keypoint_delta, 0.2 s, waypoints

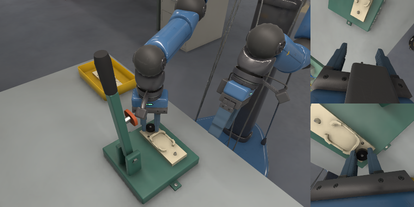R -11 525 495, 0 100 0, -100 0 4, 27. L 168 446 418, -31 91 -27, 55 41 73, 72. Base. Camera 590, 0 66 75, 100 -1 0

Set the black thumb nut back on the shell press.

R500501500510501499490501500 L500500500502502503497499496 B500500500
